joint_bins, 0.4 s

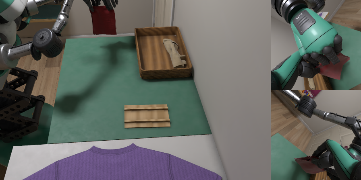R joints 125 8 -66 76 96 -79 -22, 542 132 234, 27 -2 -96, 2 100 -1, 2, tips 14 35 125, 20 51 126, 4 52 126, -13 50 122, -28 49 109. L joints 114 31 -48 69 98 -97 -52, 630 130 236, 27 0 -96, 2 100 0, 1, tips 15 -36 125, 21 -52 126, 4 -52 125, -12 -47 122, -28 -49 109. Torso joints 90. Base. Camera 696 -1267 937, 3 74 -68, 100 -5 0

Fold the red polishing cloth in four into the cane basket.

128 128 128 128 128 128 128 0 128 128 128 128 128 128 128 128 128 128 128 128 128 128 128 128 128 128 128 128 128 128 0 128 128 128 128 128 128 128 128 128 128 128 128 128 128 128 128 162 127 128
